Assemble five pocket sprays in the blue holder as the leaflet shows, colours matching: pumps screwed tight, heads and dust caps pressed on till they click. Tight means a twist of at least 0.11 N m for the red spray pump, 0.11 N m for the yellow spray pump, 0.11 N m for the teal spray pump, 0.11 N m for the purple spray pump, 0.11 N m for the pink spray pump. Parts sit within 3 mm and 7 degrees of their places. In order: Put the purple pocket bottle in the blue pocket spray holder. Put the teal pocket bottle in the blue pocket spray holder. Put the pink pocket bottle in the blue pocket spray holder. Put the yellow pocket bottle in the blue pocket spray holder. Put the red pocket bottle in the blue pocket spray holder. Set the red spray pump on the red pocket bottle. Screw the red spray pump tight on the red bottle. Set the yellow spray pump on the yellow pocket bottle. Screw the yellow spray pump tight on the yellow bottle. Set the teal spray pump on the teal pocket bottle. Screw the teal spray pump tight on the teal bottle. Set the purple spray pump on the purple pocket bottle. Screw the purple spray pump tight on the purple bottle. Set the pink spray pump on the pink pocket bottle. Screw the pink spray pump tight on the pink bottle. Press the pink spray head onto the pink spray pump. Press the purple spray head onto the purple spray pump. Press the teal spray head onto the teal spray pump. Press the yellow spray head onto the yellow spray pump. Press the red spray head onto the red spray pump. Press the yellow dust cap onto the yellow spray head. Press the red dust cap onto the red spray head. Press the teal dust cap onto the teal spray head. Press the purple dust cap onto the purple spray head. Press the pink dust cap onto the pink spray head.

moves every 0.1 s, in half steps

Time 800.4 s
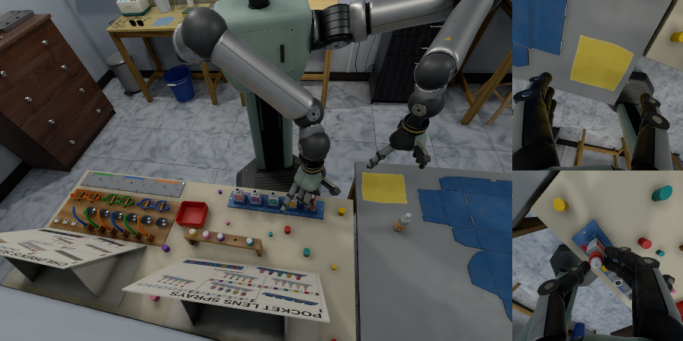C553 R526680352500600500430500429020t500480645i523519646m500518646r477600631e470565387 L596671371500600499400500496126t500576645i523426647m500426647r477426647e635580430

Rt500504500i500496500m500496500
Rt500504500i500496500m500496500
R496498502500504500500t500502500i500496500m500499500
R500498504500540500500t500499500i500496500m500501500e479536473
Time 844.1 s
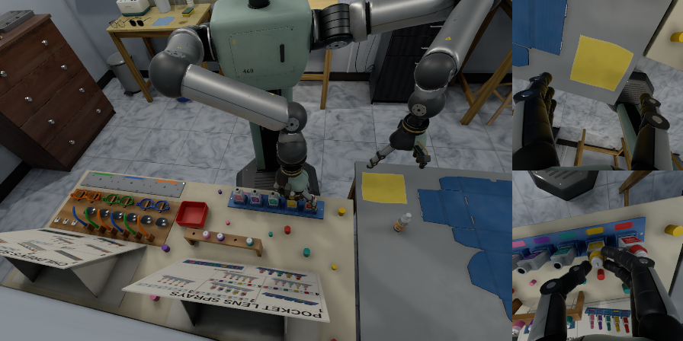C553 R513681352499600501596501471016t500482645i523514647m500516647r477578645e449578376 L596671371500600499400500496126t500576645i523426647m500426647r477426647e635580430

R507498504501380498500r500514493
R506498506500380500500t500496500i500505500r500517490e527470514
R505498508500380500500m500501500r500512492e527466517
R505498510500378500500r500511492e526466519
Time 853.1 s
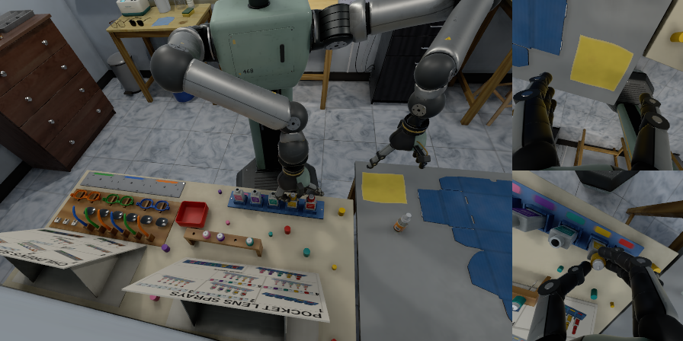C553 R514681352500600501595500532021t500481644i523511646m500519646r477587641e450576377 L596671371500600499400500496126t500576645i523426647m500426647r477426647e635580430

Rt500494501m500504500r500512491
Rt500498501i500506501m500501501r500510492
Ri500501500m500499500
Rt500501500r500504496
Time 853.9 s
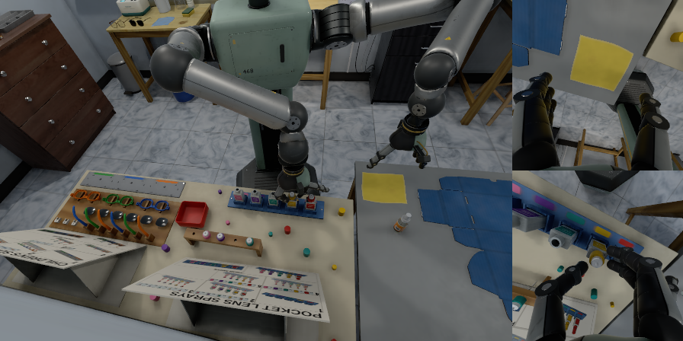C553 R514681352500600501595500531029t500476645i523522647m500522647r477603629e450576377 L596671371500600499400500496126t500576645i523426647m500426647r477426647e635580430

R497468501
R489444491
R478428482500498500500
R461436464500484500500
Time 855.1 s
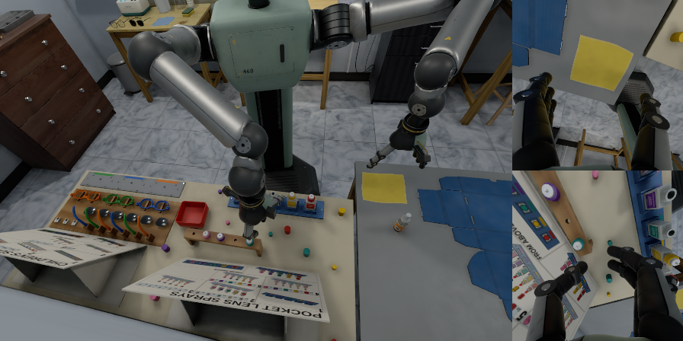C553 R486671322500600501546499589030t500475645i523523647m500523646r477603629e441569379 L596671371500600499400500496126t500576645i523426647m500426647r477426647e635580430

R458530462500482500500e496546483
R474522477497492501500e500532488
R486512489e501524491
R494506499
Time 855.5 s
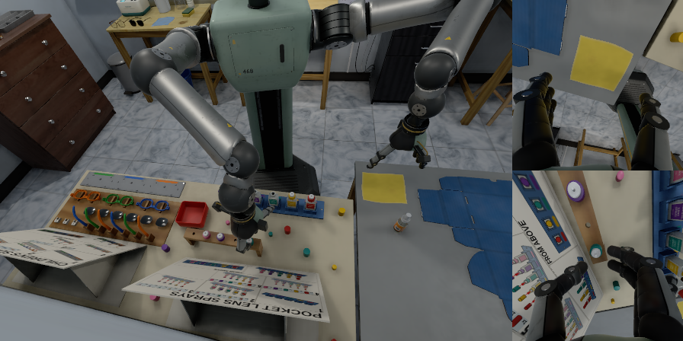C553 R481675317500600500541500591030t500475645i523523647m500523646r477603629e439576376 L596671371500600499400500496126t500576645i523426647m500426647r477426647e635580430

hold
hold
hold
R499512502
R499524502
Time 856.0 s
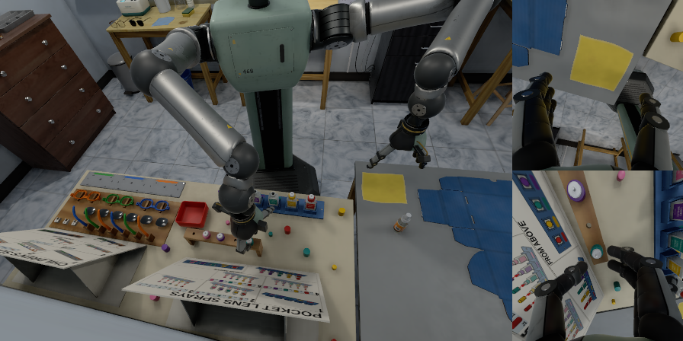C553 R481676317500600500541500591030t500475645i523523647m500523646r477603629e439578376 L596671371500600499400500496126t500576645i523426647m500426647r477426647e635580430

R498528503
R498524503
R498516503
R498510503
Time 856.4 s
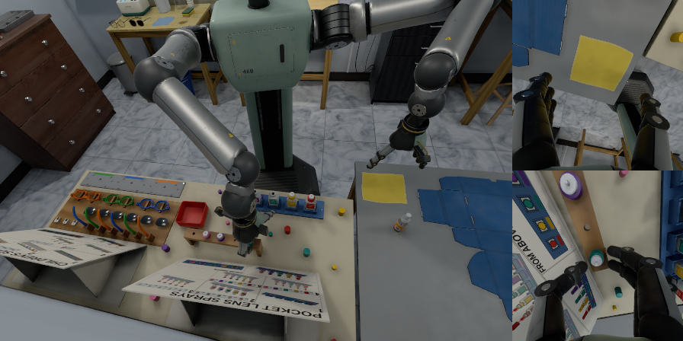C553 R481682317500600500541500591030t500475645i523523647m500523646r477603629e439581375 L596671371500600499400500496126t500576645i523426647m500426647r477426647e635580430

hold
hold
Rt500502500i500498500m500499500
R499498502t500505500i500495500m500495500
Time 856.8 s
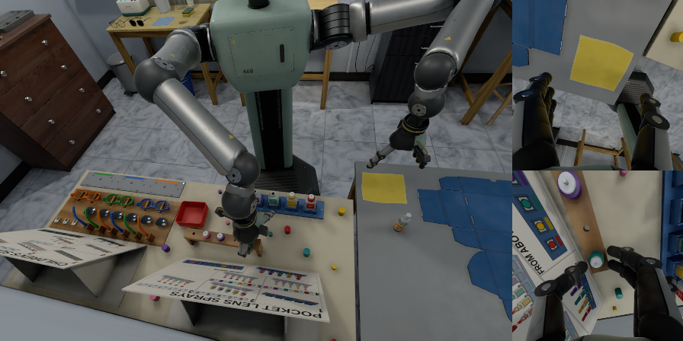C553 R481682317500600500541500591029t500476645i523522647m500522646r477603629e439581375 L596671371500600499400500496126t500576645i523426647m500426647r477426647e635580430

hold
Rt500505500i500495500m500495500
Rt500505500i500495500m500495500
Rt500505500i500495500m500495500
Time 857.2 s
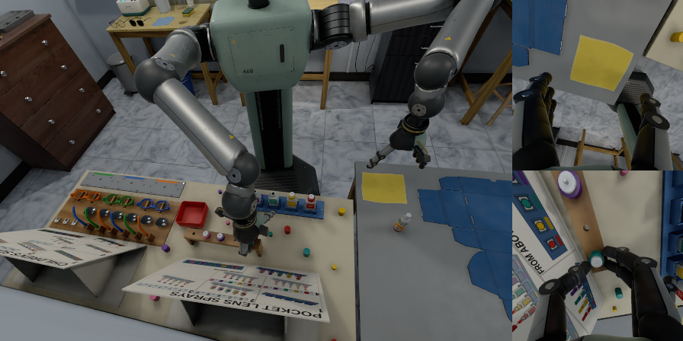C553 R481682317500600500541500591017t500482645i523516647m500516647r477603629e439581375 L596671371500600499400500496126t500576645i523426647m500426647r477426647e635580430

Rt500505500i500495500m500495500
Rt500505500i500495500m500495500
Rt500501500i500499500m500499500
Rt500503498i500496498m500497498r500498501
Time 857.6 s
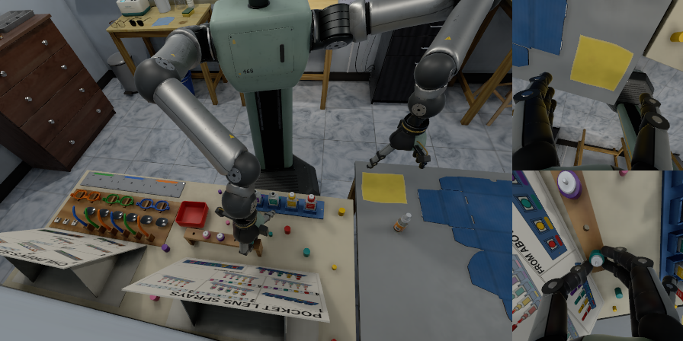C553 R481682317500600500541500591013t500484645i523514647m500514647r477602629e439581375 L596671371500600499400500496126t500576645i523426647m500426647r477426647e635580430

Rt500507497i500494497m500495497r500495504
Rt500508496i500493497m500494497r500494505
Ri500495498r500494505
R498490503t500508497i500494498m500495499r500494505
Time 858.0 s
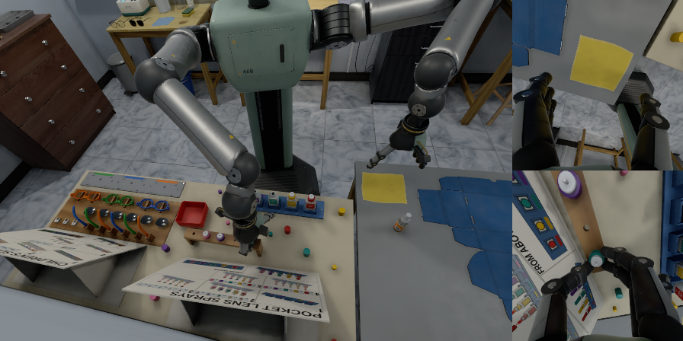C553 R481682317500600500541500591010t500485644i523513646m500513646r477596635e439581375 L596671371500600499400500496126t500576645i523426647m500426647r477426647e635580430

R496478502r500493505
R496462502r500493504
R498452503r500493504
R499444502r500493504
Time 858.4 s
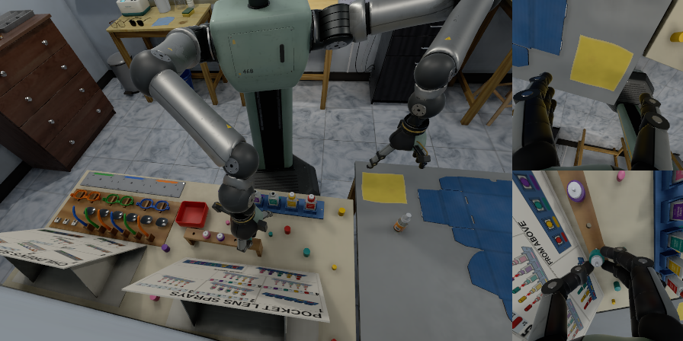C553 R481674317500600500541500591010t500486644i523513646m500513646r477587640e439577376 L596671371500600499400500496126t500576645i523426647m500426647r477426647e635580430

R499442502r500493504
R498452503r500493504
R498466503t500507498r500494503
R498482503
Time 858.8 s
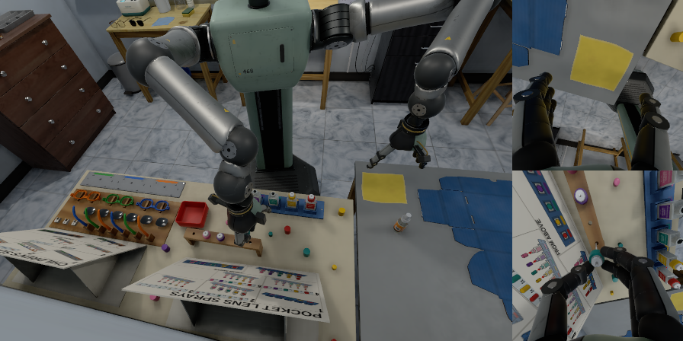C553 R481665317500600500541500591010t500485644i523513646m500513646r477580644e439572378 L596671371500600499400500496126t500576645i523426647m500426647r477426647e635580430

hold
hold
R499492509501488498500
R503484518501474498500
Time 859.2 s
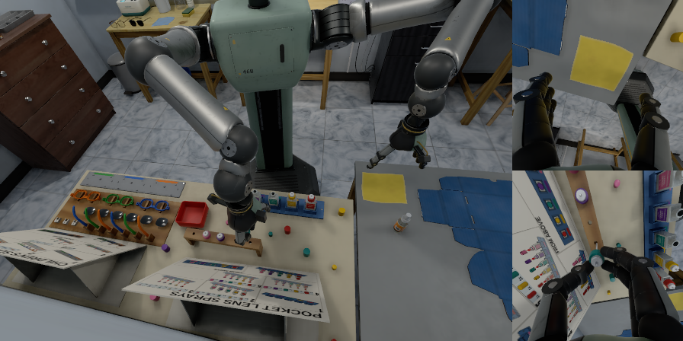C553 R482664318500600501535499594010t500485645i523513646m500513646r477579645e439571378 L596671371500600499400500496126t500576645i523426647m500426647r477426647e635580430

R507482530500454500500
R511484542500434500500e499464516
R512486545500420500500
R511488542500416500500e493476512
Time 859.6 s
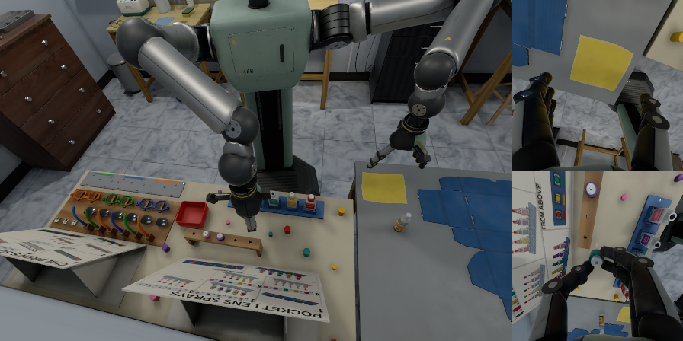C553 R484661327500600501485499599010t500485645i523513646m500513646r477579645e437563382 L596671372500600499400500496126t500576645i523426647m500426647r477426647e635580430

R511492540500414500500e492484509
R509494539500414500500e499478513
R509494539500414500500
R512494538501416498500e497486508
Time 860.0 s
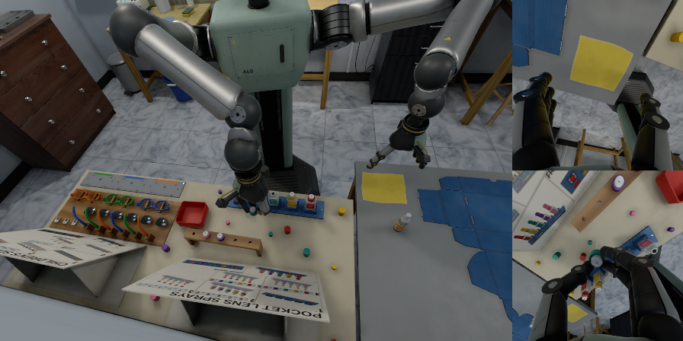C553 R487660334500600500428499570010t500485645i523513646m500513646r477579645e436558385 L596671371500600499400500496126t500576645i523426647m500426647r477426647e635580430

R510496537501414498500e499490506
R508496536500414500500e504482512
R510496537500414500500
R511498540500414500500e500488507
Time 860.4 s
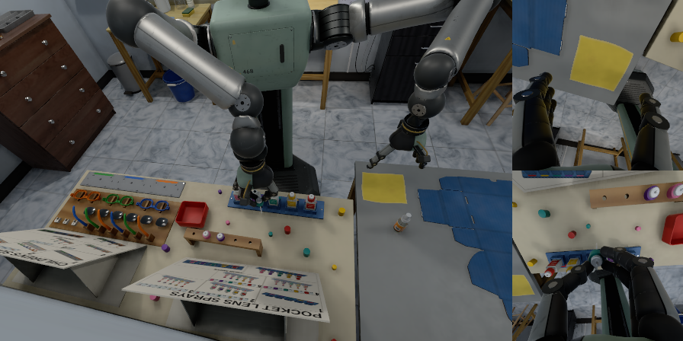C553 R489659342500600501401500512010t500485645i523513646m500513646r477579645e436554387 L596671371500600499400500496126t500576645i523426647m500426647r477426647e635580430

R511498540500416500500e499492506
R511500540501416498500e505484510
R513500543501418498500e512478515
R514502546500422500500
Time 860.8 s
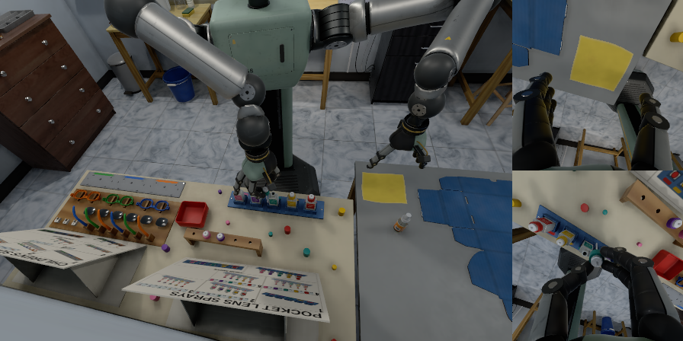C553 R492660350500600501409500458010t500485645i523513646m500513646r477579645e436550390 L595670371500600499400500496126t500576645i523426647m500426647r477426647e635580430

R514506546500436500500
R512510545500452500500
R508510533501476498500
R505510522501492498500
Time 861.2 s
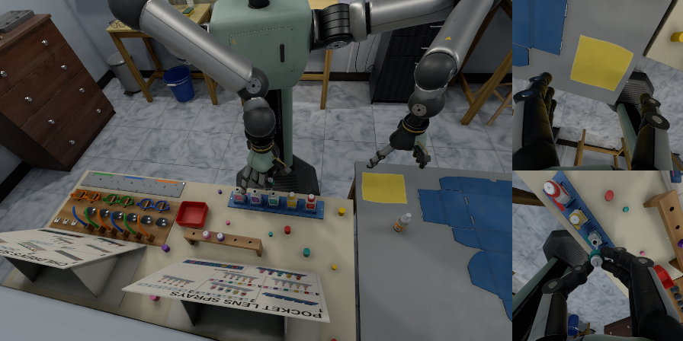C553 R495662359500600501430501429010t500485645i523513646m500513646r477579645e438547392 L596671371500600499400500496126t500576645i523426647m500426647r477426647e635580430

hold
R500500504
hold
hold
R499502502
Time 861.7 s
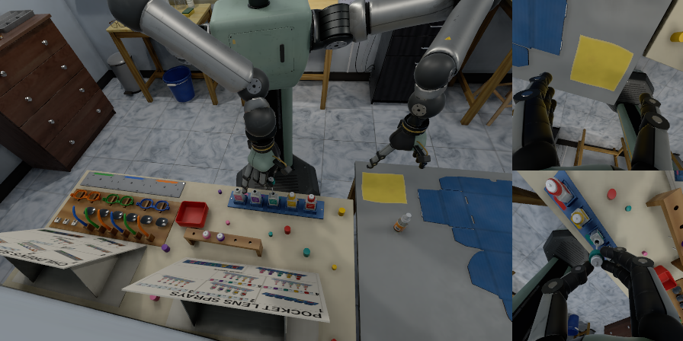C553 R495662360500600501430501429010t500485645i523513646m500513646r477579645e438548392 L596671371500600499400500496126t500576645i523426647m500426647r477426647e635580430

R499508502
R499514502
R496518502
R496528502
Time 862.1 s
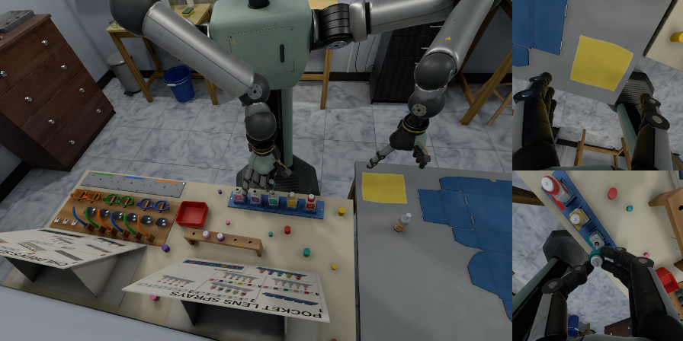C553 R495666360500600501430501429010t500485645i523513646m500513646r477579645e438549390 L596671371500600499400500496126t500576645i523426647m500426647r477426647e635580430

R499538502
R499542502
R499540502e507532478
R499530502498500499500e499534478
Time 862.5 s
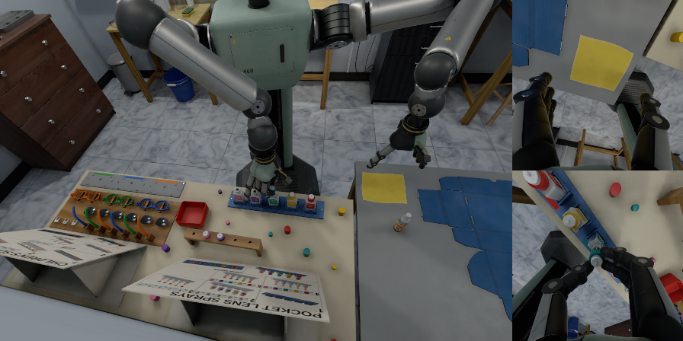C553 R495675360500600501430501429010t500485645i523513646m500513646r477579645e440555386 L596671371500600499400500496126t500576645i523426647m500426647r477426647e635580430

R499522502e497530482
R499516502e500520488
R499508502e504512493
hold
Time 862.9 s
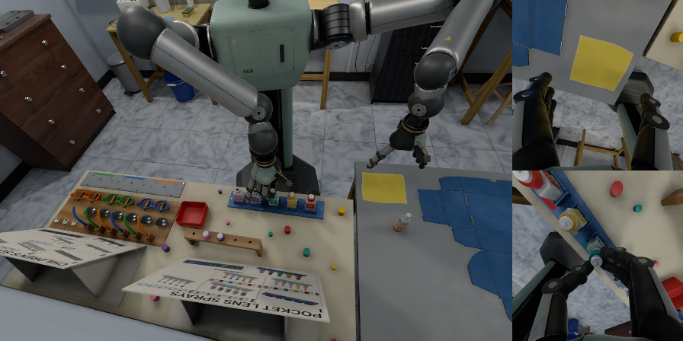C553 R495678360500600501430501429010t500485645i523513646m500513646r477579645e439559384 L596671371500600499400500496126t500576645i523426647m500426647r477426647e635580430

hold
hold
R496504502
R498510503500508500500
R503508507502550501500
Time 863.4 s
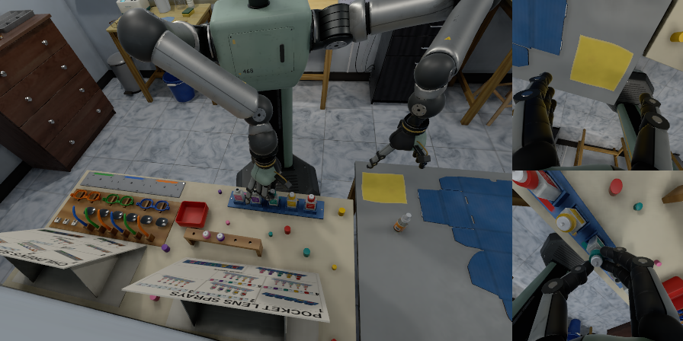C553 R495680360500600501425501433010t500486645i523513646m500513646r477579645e439560383 L596671371500600499400500496126t500576645i523426647m500426647r477426647e635580430

R507502507502594501500
R508500505500616500500
R510500504500618500500
R509500501500620500500e494530487
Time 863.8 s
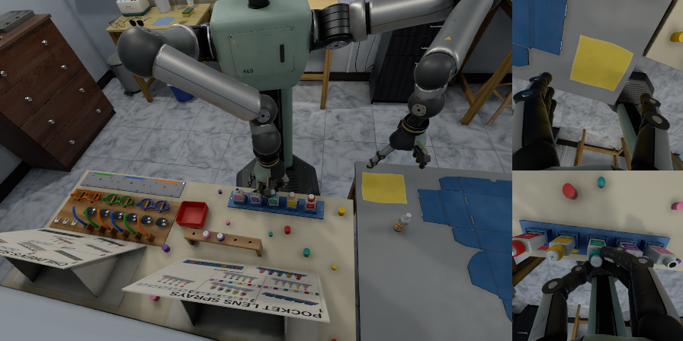C553 R498680361501600502401500513009t500486644i523513646m500512646r477579645e436567380 L596671371500600499400500496126t500576645i523426647m500426647r477426647e635580430

R508498498500620500500
R509498496500618500500
R506500494500618500500
R504500493500620500500
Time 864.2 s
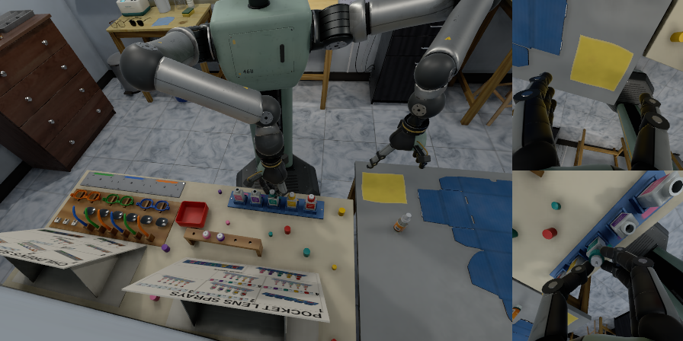C553 R500680359501600501448500585008t500486644i523513646m500512646r477579645e434574377 L596671371500600499400500496126t500576645i523426647m500426647r477426647e635580430

R503500492499618502500e499528490
R500500493499620502500e501526491
R498500492500618500500
R494500491500620500500e496520495
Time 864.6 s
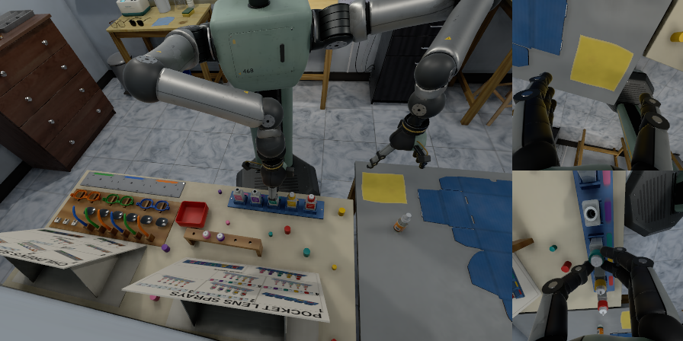C553 R500680357501600500534500594008t500486644i523513646m500512646r477579645e433580375 L596671371500600499400500496126t500576645i523426647m500426647r477426647e635580430

R491500492500622500500e501506498
R492500495500620500500e500500500
R490500496500618500500e500500500
R489500498500620500500e494508499
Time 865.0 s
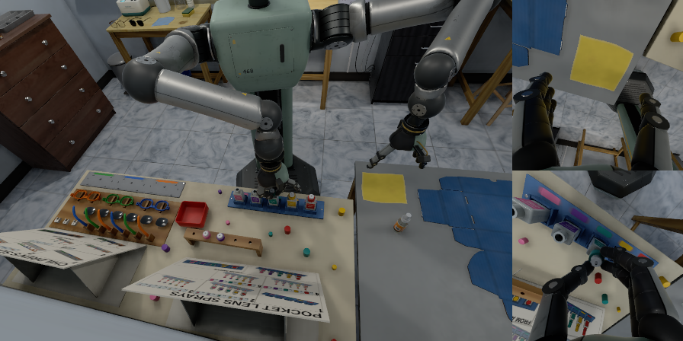C553 R498680355500600500595500531008t500486644i523513646m500512646r477579645e433580375 L596671371500600499400500496126t500576645i523426647m500426647r477426647e635580430

R488500500500620500500e496502500
R487500501500620500500e494506499
R488498504500620500500e493504500
R489500507500618500500e493504500
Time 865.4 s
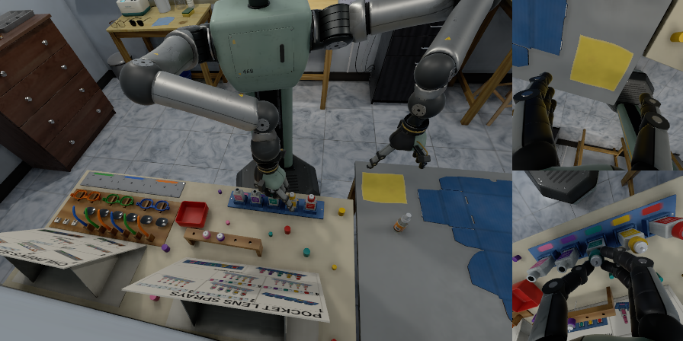C553 R496680355499600501584501446008t500486644i523513646m500512646r477579645e431581375 L596671371500600499400500496126t500576645i523426647m500426647r477426647e635580430

R489500507500610500500t500505498i500495499m500497499r500499500e494510499
R494498506500572500500t500502499i500498499m500499499e497506498
R498498503500516500500t500499500i500501500m500501500r500501500e506490501
R503498499500458500500r500501500e517472506
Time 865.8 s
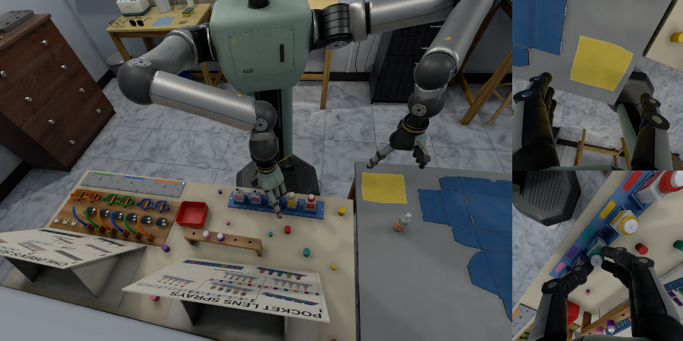C553 R495680356499600501560501420010t500485645i523514647m500513646r477579645e430581375 L595671371500600499400500496126t500576645i523426647m500426647r477426647e635580430

R506498499498412499500t500499500i500501500m500501500
R508498498498388499500t500499500m500501500
R507498500500382500500t500497500i500502500m500503500
R509498501500380500500t500493500i500506499m500507500r500507497
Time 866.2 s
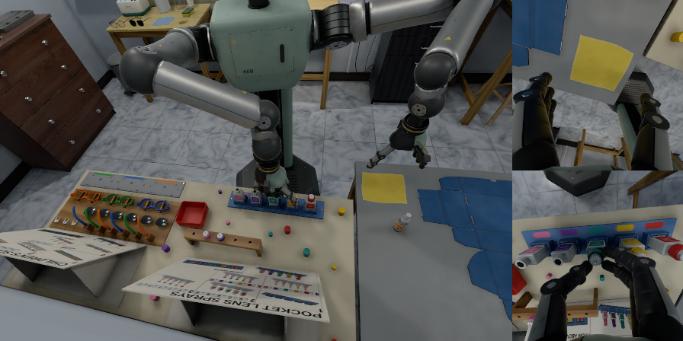C553 R498680355499600500599501490014t500483645i523516647m500515646r477579645e434575377 L596671371500600499400500496126t500576645i523426647m500426647r477426647e635580430

R508498503501380498500i500507500m500508500r500514492
R507498507500380500500t500495500i500505500r500514492e524470510
R506498509500380500500r500511492e528466512
R504498509500378500500r500509493e525468513
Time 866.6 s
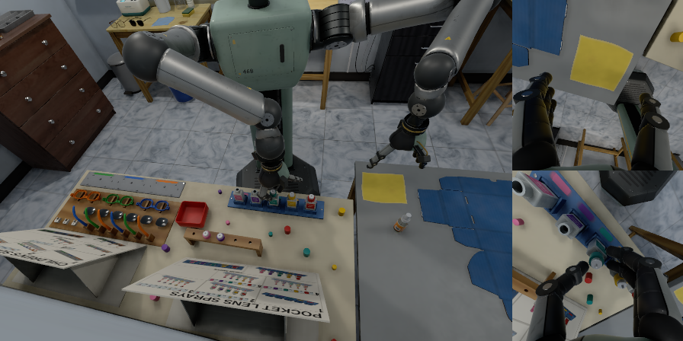C553 R499680356500600501570500571027t500477645i523522646m500521646r477595636e438569379 L596671371500600499400500496126t500576645i523426647m500426647r477426647e635580430

R503498511500380500500t500499500r500504497e520472513
R500498512500380500500r500505496e522472514
R498498511500382500500e523470517
R496498510501378498500r500504496e523470517
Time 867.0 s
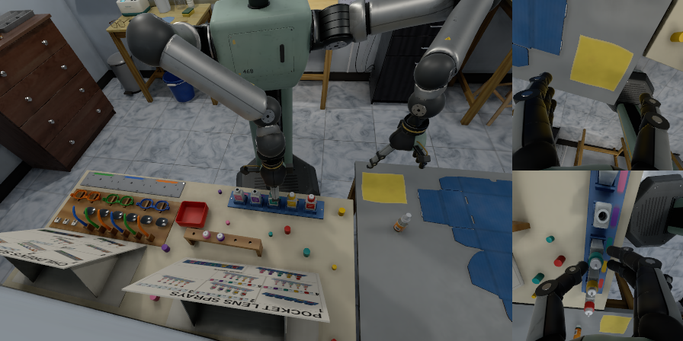C553 R500680358500600501488499599028t500477645i523522646m500522646r477599633e443562382 L596671371500600499400500496126t500576645i523426647m500426647r477426647e635580430

R495498511501380498500r500504496e523472517
R492498509498380499500e522472518
R491498506498378499500e523474519
R491498506500380500500e525476520
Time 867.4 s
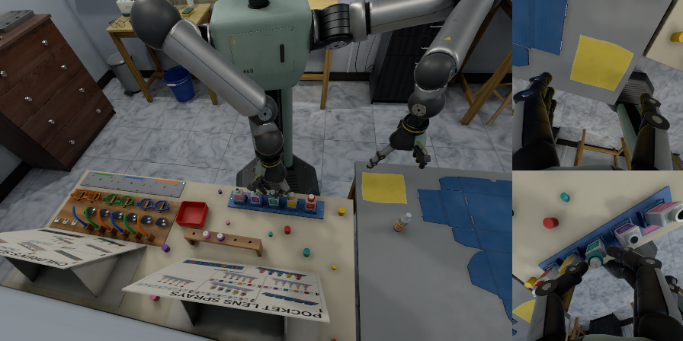C553 R498680359500600501415500552028t500477645i523522646m500522646r477602629e447556386 L596671371500600499400500496126t500576645i523426647m500426647r477426647e635580430

R491498504500380500500e526478519
R489498503500382500500e526480519
R490498501501386498500t500501500i500499500e522484514
R491500499501388498500t500504500i500496500m500496500e515492510
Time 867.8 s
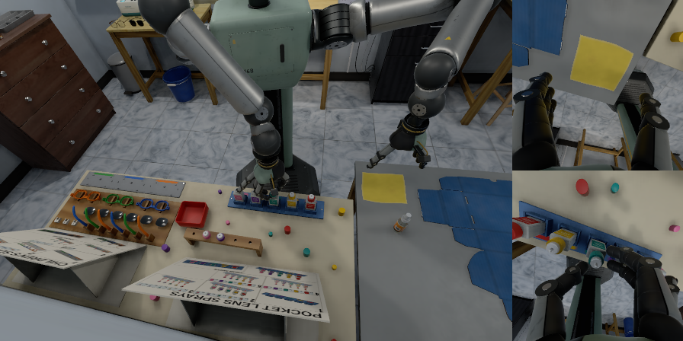C553 R497680360500600501405500468027t500477645i523521646m500522646r477603629e452551391 L596671371500600499400500496126t500576645i523426647m500426647r477426647e635580430

R492498497498388499500t500505500i500495500e503500502
R494498499498420499500t500505500i500495500e500502500
R496498500500464500500t500505500i500495500m500496500
R497498501t500505500i500495500m500496500
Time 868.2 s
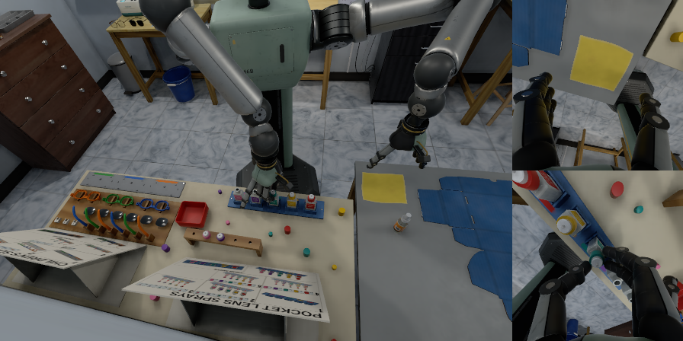C553 R496680359500600501430500428017t500482645i523515647m500517646r477603629e453550392 L595671371500600499400500496126t500576645i523426647m500426647r477426647e635580430

Rt500505500i500495500m500496500
Rt500502500i500495500m500496500
Rt500499500i500500499m500499500
R501500503500514500500t500504499i500497499m500499500r500499501e485512486
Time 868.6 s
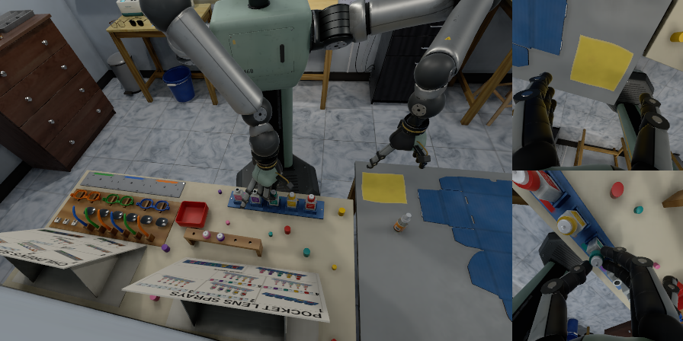C553 R496680359500600501430500429014t500483645i523513647m500515647r477603629e453550392 L596671371500600499400500496126t500576645i523426647m500426647r477426647e635580430

R503500507500560500500t500508497i500495498m500497499r500496504e443544460
R503500507500602500500t500510496i500493498m500495498r500494505e417576441
R501500503500618500500m500494498r500494505e435572453
R503500502500618500500t500508497i500493498m500493498r500494505
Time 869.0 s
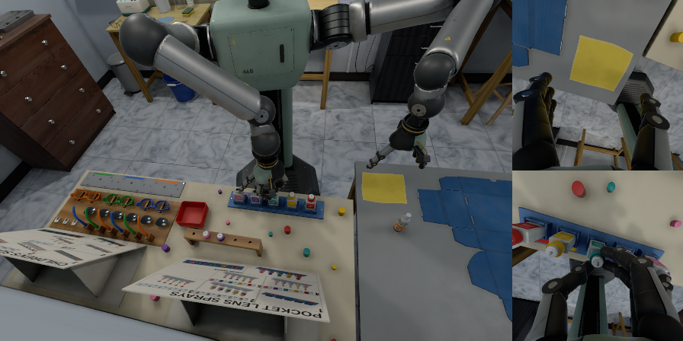C553 R497680359500600501400500495011t500486644i523513647m500514646r477597634e440562382 L595671371500600499400500496126t500576645i523426647m500426647r477426647e635580430

R510498504499618502500r500494505
R508498503499618502500i500493497m500494498r500493505
R506500499500622500500
R504500498500622500500e494532487
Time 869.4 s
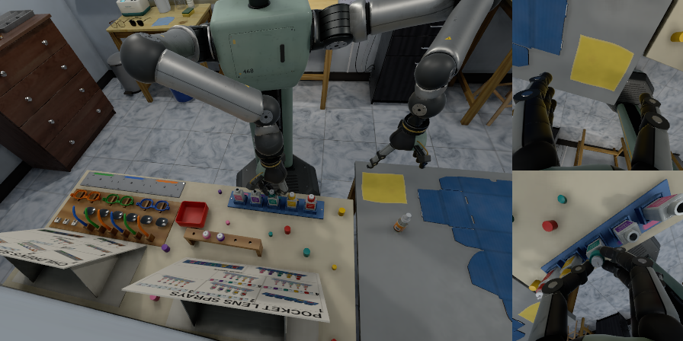C553 R499680359500600501434499575010t500486644i523512646m500514646r477590639e436570379 L596671372500600499400500496126t500576645i523426647m500426647r477426647e635580430

R503500495500620500500r500495503
R503500495500620500500
R501500494500620500500r500495503e496528491
R499498494500622500500e499518494
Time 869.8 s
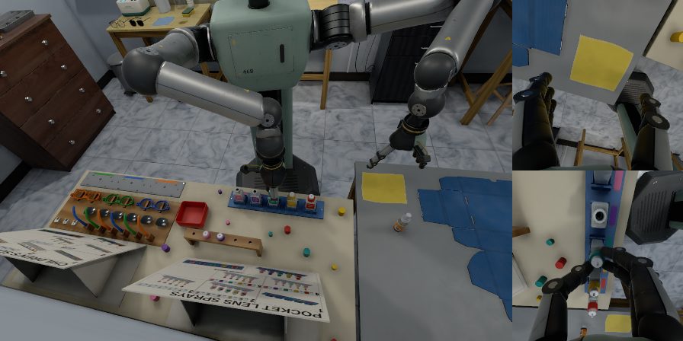C553 R500680358500600501516499599010t500486644i523512646m500514646r477585642e435576376 L596671371500600499400500496126t500576645i523426647m500426647r477426647e635580430

R497498493500622500500
R494500494500622500500
R492500495500620500500e493524493
R490498496500618500500e498502499
